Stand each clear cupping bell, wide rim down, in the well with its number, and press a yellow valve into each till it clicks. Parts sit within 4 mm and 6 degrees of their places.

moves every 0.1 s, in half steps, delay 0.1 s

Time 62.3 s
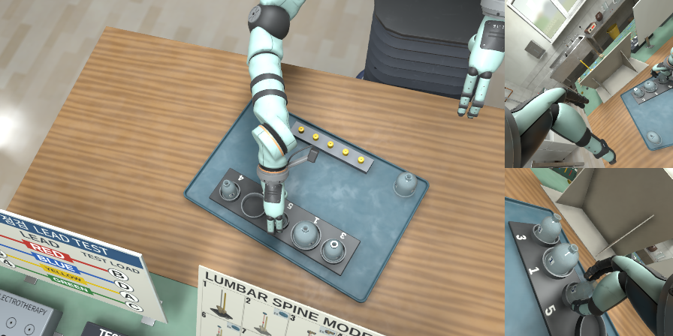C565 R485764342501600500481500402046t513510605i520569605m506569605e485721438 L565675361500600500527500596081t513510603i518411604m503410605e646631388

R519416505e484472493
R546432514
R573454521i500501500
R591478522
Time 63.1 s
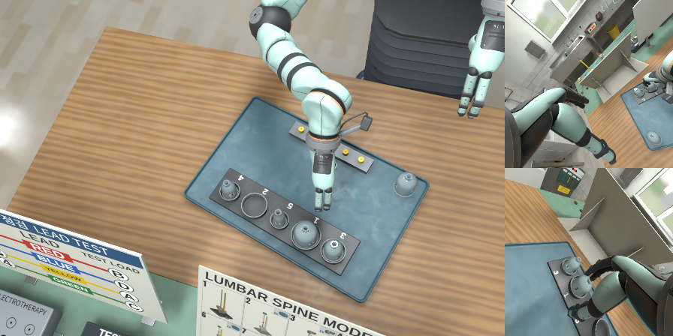C565 R510747348500600500481500402058t513504605i520575605m506574605e486721438 L565675361500600500527500596081t513510603i518411604m503410605e646631388

R598496526
R598498526
R596500525
R596504525
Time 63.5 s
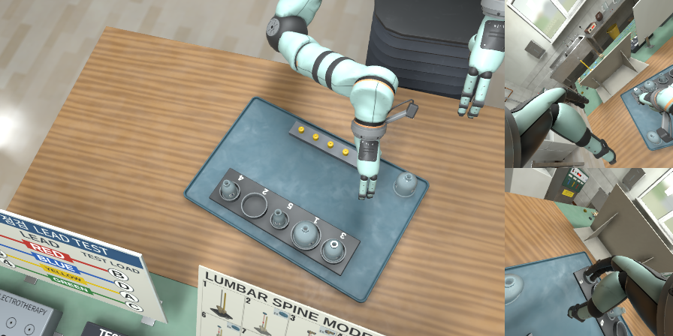C565 R532747354500600500481500402058t513504605i520575605m506574605e495726435 L565675361500600500527500596081t513510603i518411604m503410605e646631388

R591510524
R580516522
R559520518
R534522510
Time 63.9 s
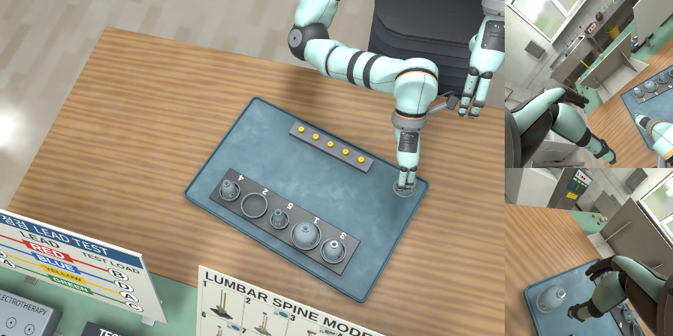C565 R553750359500600500481500402058t513504605i520575605m506574605e506730432 L565675361500600500527500596081t513510603i518411604m503410605e646631388

R516518507
R506510504
hold
hold
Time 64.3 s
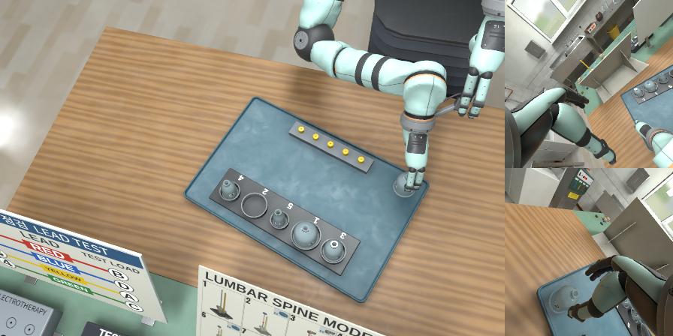C565 R557754360500600500481500402058t513504605i520575605m506574605e509732433 L565675361500600500527500596081t513510603i518411604m503410605e646631388

hold
R501498502
R501500502e494494496
R499514503
R499532503
R499548503
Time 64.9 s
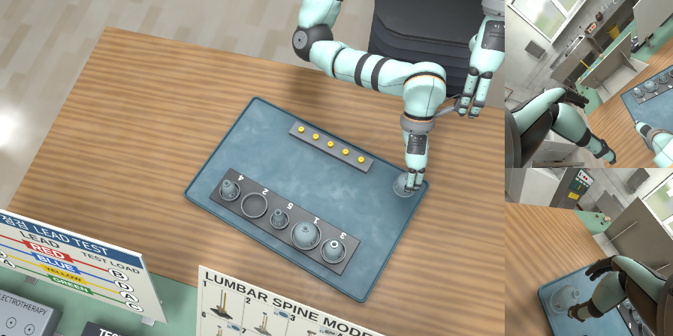C565 R557756360500600500482500402058t513504605i520575605m506574605e508732433 L565675361500600500527500596081t513510603i518411604m503410605e646631388

R499554503t500503500i500497500m500497500
R501546502t500505500i500495500m500495500
R501530502498500501500i500495500m500495500
R501514502t500504500i500495500m500495500
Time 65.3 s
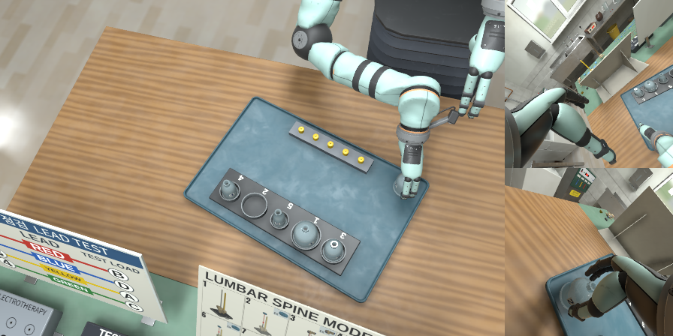C565 R557767360500600500481500402053t513506605i520572605m505572605e508734435 L565675361500600500527500596081t513510603i518411604m503410605e646631388

R501504502500500500500t500504500i500495500m500495500
R499500503t500504500i500495500m500495500
Rt500504500i500495500m500498500
Rt500501500i500499500
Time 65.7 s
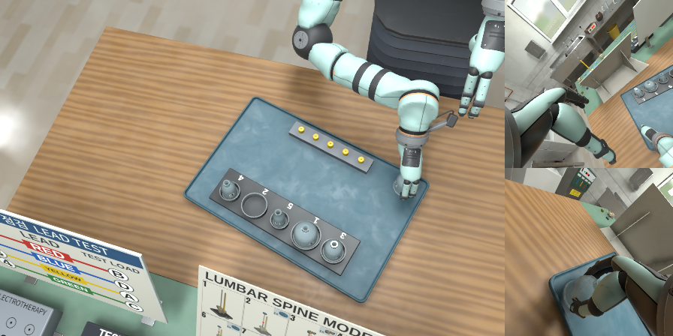C565 R557770360500600500482500402044t513510605i520566605m505566605e508735436 L565675361500600500527500596081t513510603i518411604m503410605e646631388

Rt500506500i500498500m500497499
Rt500511499i499496500m500495499
Rt501515498i499494499m500493498
Rt501514498
Rt501515498i500492499m500491498
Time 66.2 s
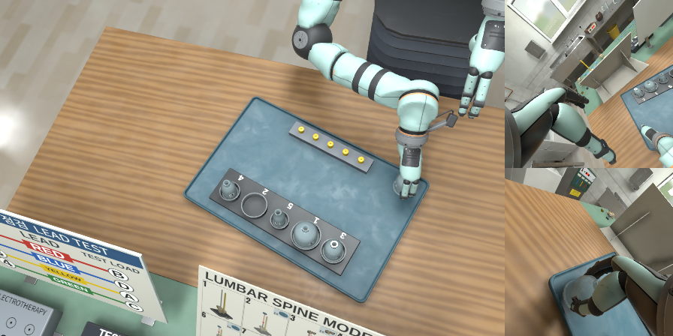C565 R557770360500600500482500402041t513512605i520565605m506566605e508735436 L565675361500600500527500596081t513510603i518411604m503410605e646631388

hold
R498498501
Rt500512498i499494499m499493499
Rt500510498i499496499m499495499
Rt500511498i499495499m500494499
hold
R499486503t500512499
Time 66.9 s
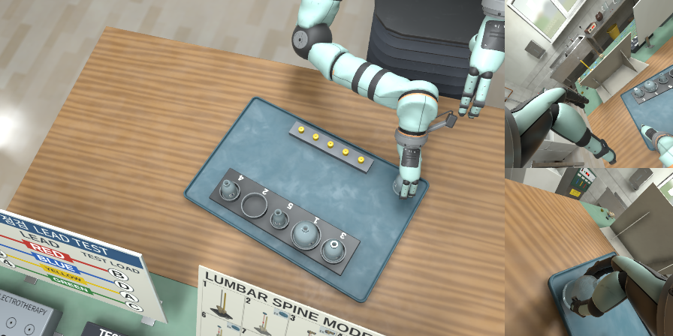C565 R556770360500600500482500402041t513511604i520564605m505565605e508735436 L565675361500600500527500596081t513510603i518411604m503410605e646631388

R497464503t500514498i499494499
R483444500t500512499i499495500e485484489
R458430497t500511499e468476489
R433432494t500512499e456474498
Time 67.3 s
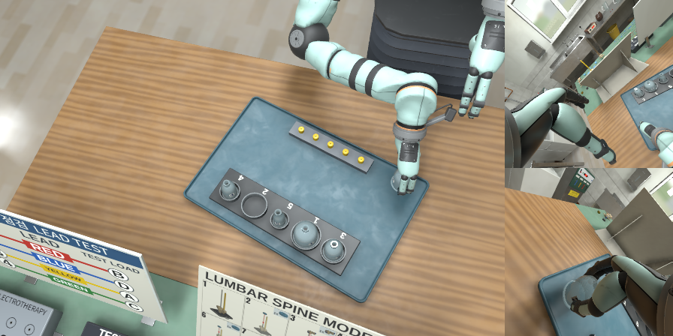C565 R553761360500600500481500402041t513511604i520565605m506565605e506733435 L565675361500600500527500596081t513510603i518411604m503410605e646631388

R413450493t500514498i499494499m500493498e445474509
R402468491t500515498i499493499m500492498
R396482492
R395490490
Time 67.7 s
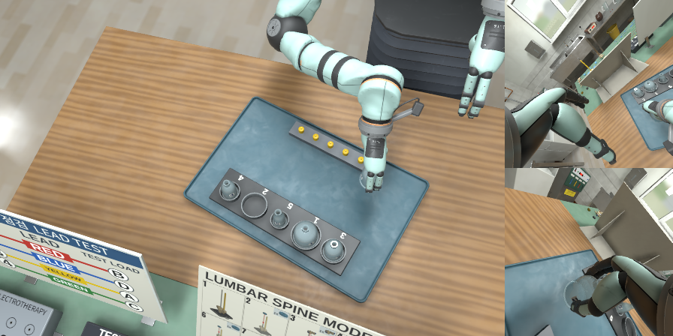C565 R536753358500600500482500402041t513511604i520564606m506565605e495728437 L565675361500600500527500596081t513510603i518411604m503410605e646631388

R395496490
R396498492
R396496492
R395496490
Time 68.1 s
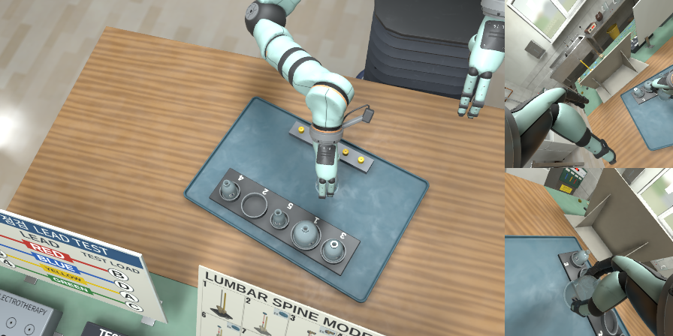C565 R510752355500600500482500402041t513511604i520564606m506565605e483723443 L565675361500600500527500596081t513510603i518411604m503410605e646631388

R395496490
R398498491
R398500491
R407512494
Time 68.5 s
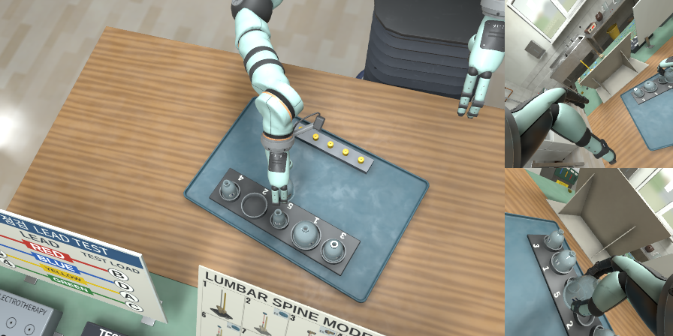C565 R486752352501600500482500402041t513511604i520564606m506565605e476718447 L565675361500600500527500596081t513510603i518411604m503410605e646631388

R427534494
R454544497
R480540499
R496526501
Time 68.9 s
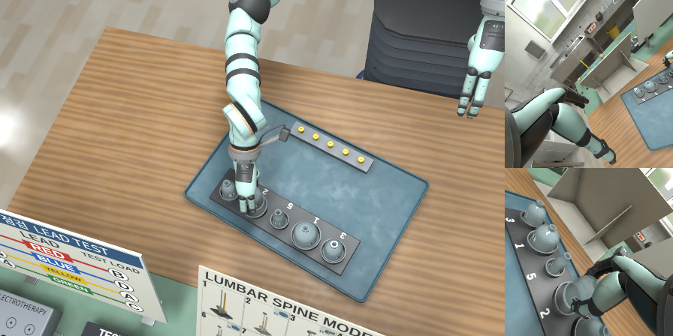C565 R471760351501600500482500402041t513511604i520564606m506565605e475717448 L565675361500600500527500596081t513510603i518411604m503410605e646631388

R503512501t501513499i500494499m499494499
Rt501511499i500495499
hold
hold
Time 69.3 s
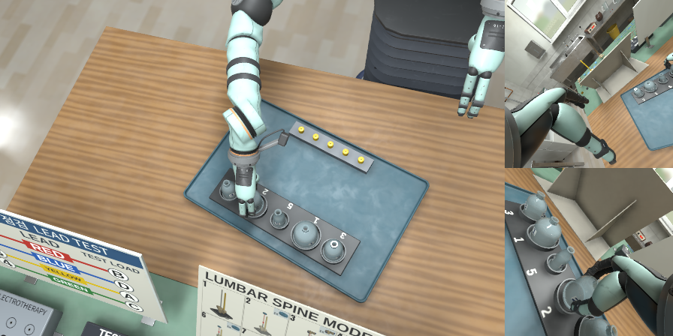C565 R471763351500600500482500402041t513511605i520564605m505565605e476718447 L565675361500600500527500596081t513510603i518411604m503410605e646631388

Rt500511499
hold
R505496502
hold
hold
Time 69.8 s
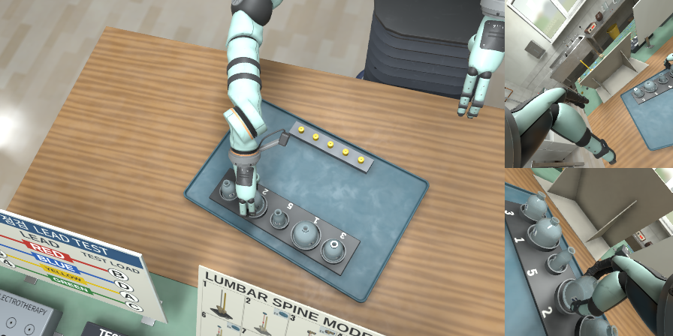C565 R471763351500600500482500402041t513511605i520564605m505565605e476718447 L565675361500600500527500596081t513510603i518411604m503410605e646631388

hold
R503496501
R503500501
R503502501
R503504501
R503504501
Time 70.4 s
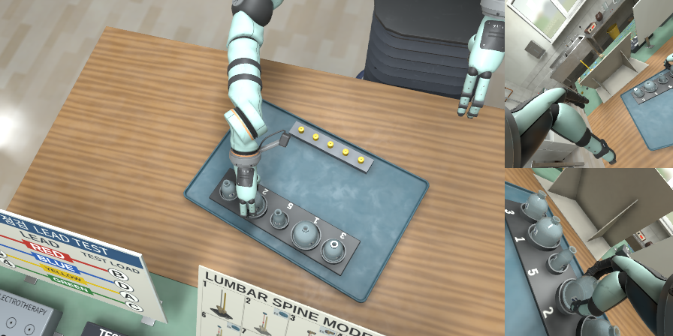C565 R471764350500600500482500402041t513511605i520564605m505565605e476719447 L565675361500600500527500596081t513510603i518411604m503410605e646631388

R503504501
R503506501
R503506501
R503504501
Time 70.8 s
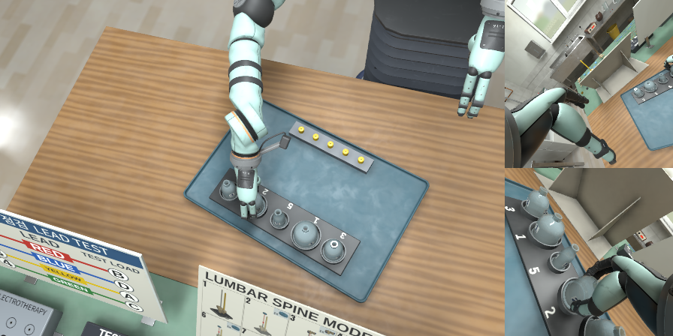C565 R471766350500600500482500402041t513511605i520564605m505565605e477719447 L565675361500600500527500596081t513510603i518411604m503410605e646631388

R503504501
R503504503t500506500i500498500m500497500
R501502504t500501500i500499500m500499500
Rt500499500i500501500m500501500
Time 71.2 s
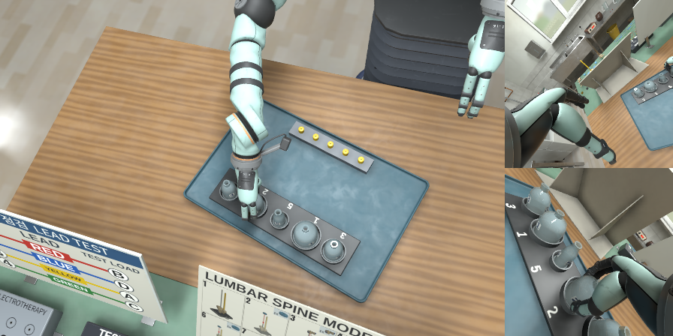C565 R471768350500600500482500402042t513511605i520564605m505565606e478720447 L565675361500600500527500596081t513510603i518411604m503410605e646631388

Rt500498500i500502500m500502500
Rt500498500i500502500m500502500
Rt500497500i500503500m500503500
R503496501t500496500i500506500m500506500
Rt500497500
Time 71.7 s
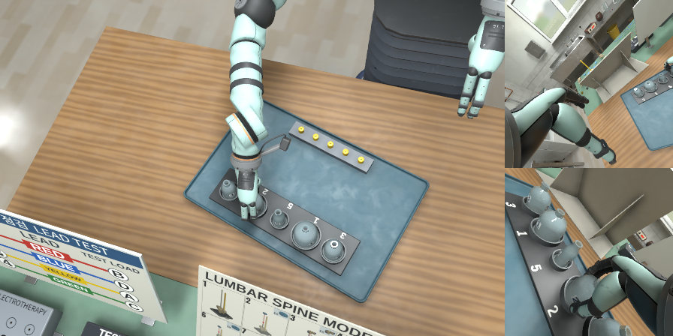C565 R471768350500600500482500402047t513508605i520567605m505568606e478720447 L565675361500600500527500596081t513510603i518411604m503410605e646631388

Rt500499500
R503482501
R503464501
R509444505
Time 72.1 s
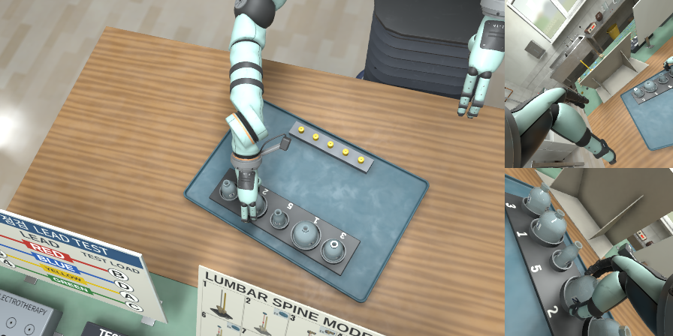C565 R471767350500600500481500402054t513506605i520572605m505573606e477720447 L565675361500600500527500596081t513510603i518411604m503410605e646631388

R519426510m500499500
R544436519t500506500i500494500m500494500
R573466532t500511500i500488500m500488500
R590488538t500511500i500488500m500488500
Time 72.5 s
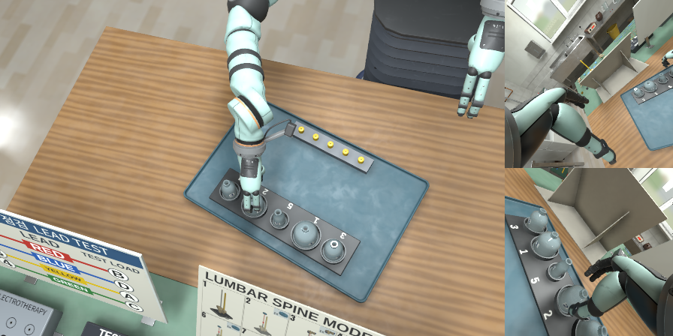C565 R476754352500600500481500402052t513507605i520571605m505571606e474717449 L565675361500600500527500596081t513510603i518411604m503410605e646631388

R595496538t500510500
R595498540t500504500i499494500m500494500
R595498540t500504500
R595500540t500502499m500498499
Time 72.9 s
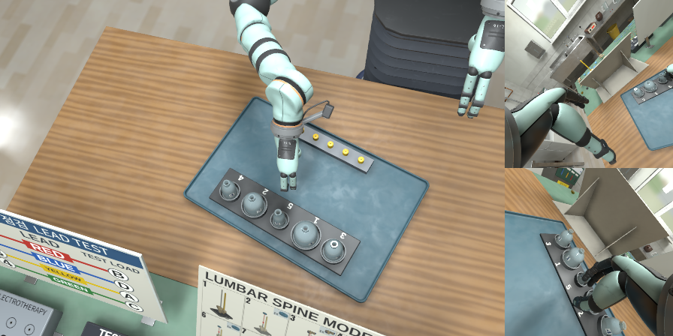C565 R496753361500600499481499402028t513519605i520559605m505559606e475721453 L565675361500600500527500596081t513510603i518411604m503410605e646631388

R597502539t500508498i500496499m500496498
R595504540t500502500i501500500m501500500
R593508539i500501500
R585516535m500501501
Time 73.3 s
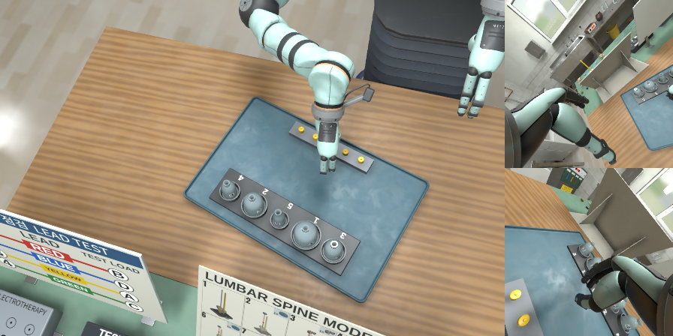C565 R517754369500600499481499402019t513524604i520555605m505555605e480727453 L565675361500600500527500596081t513510603i518411604m503410605e646631388

R573526532i500501500
R552528523
R529528512
R513520506
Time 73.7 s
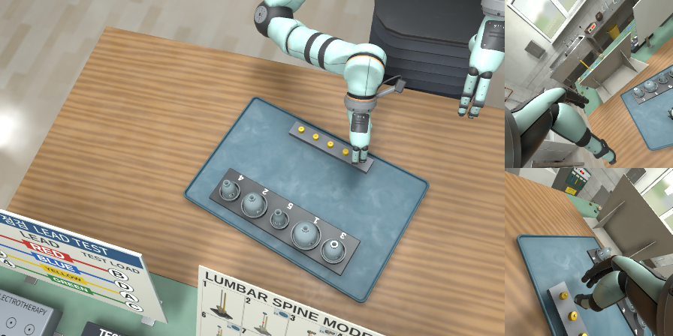C565 R532759376500600500481500402022t513522605i520557605m505557606e488734453 L565675361500600500527500596081t513510603i518411604m503410605e646631388

R503508503
R501502502
hold
hold
